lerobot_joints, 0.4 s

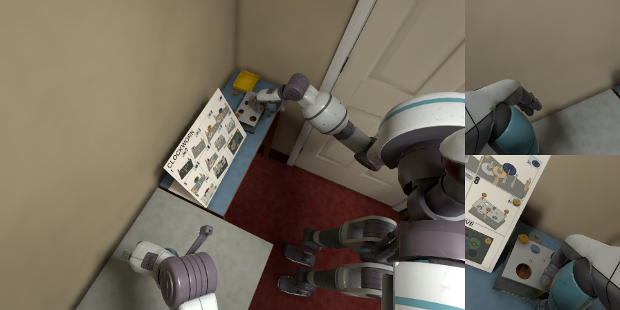R joints -1 22 28 123 23 -85 9, 459 -518 896, -3 1 -100, 93 -35 -3, 14, tips 21 34 153, 23 84 155, 9 54 93. L joints 81 66 -67 128 55 -80 61, 596 249 1148, 0 0 -100, -100 0 0, 119, tips 21 14 152, 30 -130 154, 6 -130 154. Torso joints 553. Base. Camera 403 280 1897, 12 -47 -88, -96 -28 2
{"right_j1.pos": -1.4, "right_j2.pos": 22.3, "right_j3.pos": 28.3, "right_j4.pos": 123.0, "right_j5.pos": 23.3, "right_j6.pos": -84.5, "right_j7.pos": 8.9, "right_grip.pos": 12, "right_thumb_x.pos": 21.2, "right_thumb_y.pos": 34.1, "right_thumb_z.pos": 153.2, "right_index_x.pos": 22.8, "right_index_y.pos": 83.8, "right_index_z.pos": 155.2, "right_middle_x.pos": 8.9, "right_middle_y.pos": 54.0, "right_middle_z.pos": 93.1, "left_j1.pos": 81.4, "left_j2.pos": 65.7, "left_j3.pos": -67.4, "left_j4.pos": 128.4, "left_j5.pos": 54.9, "left_j6.pos": -80.4, "left_j7.pos": 61.2, "left_grip.pos": 100, "left_thumb_x.pos": 21.4, "left_thumb_y.pos": 13.6, "left_thumb_z.pos": 151.9, "left_index_x.pos": 29.9, "left_index_y.pos": -129.7, "left_index_z.pos": 153.6, "left_middle_x.pos": 5.8, "left_middle_y.pos": -130.2, "left_middle_z.pos": 154.5, "t1.pos": 553.1, "forward.pos": 0.0, "left.pos": 0.0, "turn_left.pos": 0.0}

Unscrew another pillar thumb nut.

{"right_j1.pos": -2.5, "right_j2.pos": 23.6, "right_j3.pos": 31.6, "right_j4.pos": 121.0, "right_j5.pos": 26.4, "right_j6.pos": -83.4, "right_j7.pos": 6.6, "right_grip.pos": 11, "right_thumb_x.pos": 21.3, "right_thumb_y.pos": 34.1, "right_thumb_z.pos": 153.3, "right_index_x.pos": 22.4, "right_index_y.pos": 80.9, "right_index_z.pos": 154.3, "right_middle_x.pos": 8.8, "right_middle_y.pos": 54.0, "right_middle_z.pos": 93.1, "left_j1.pos": 81.4, "left_j2.pos": 65.6, "left_j3.pos": -67.5, "left_j4.pos": 128.2, "left_j5.pos": 54.8, "left_j6.pos": -80.4, "left_j7.pos": 61.1, "left_grip.pos": 100, "left_thumb_x.pos": 21.4, "left_thumb_y.pos": 13.5, "left_thumb_z.pos": 151.9, "left_index_x.pos": 29.9, "left_index_y.pos": -129.6, "left_index_z.pos": 153.6, "left_middle_x.pos": 5.8, "left_middle_y.pos": -130.1, "left_middle_z.pos": 154.5, "t1.pos": 553.4, "forward.pos": 0.1, "left.pos": -0.2, "turn_left.pos": 0.0}
